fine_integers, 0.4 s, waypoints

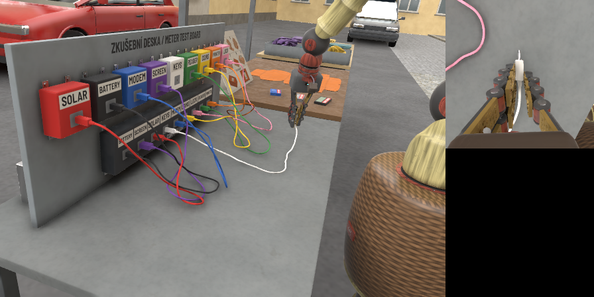R 336 -365 64, 3 -23 -97, -99 -16 0, 11. Base. Camera 539 814 435, 3 -92 -39, -99 -7 8
33566,-36535,6355,22639,-19332,2601,1110,0,0,0

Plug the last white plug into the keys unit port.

35769,-21278,9900,25799,-15528,2864,857,-9,0,-1
